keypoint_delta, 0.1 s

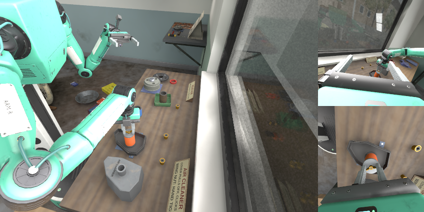R -128 578 503, -1 100 0, 99 1 14, 30. L -162 297 858, 57 7 -82, -81 -14 -57, 110. Camera 1414, 2 64 77, 100 -2 0

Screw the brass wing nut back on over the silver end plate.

R499500500507500517494500483 L500500500499500500499500500
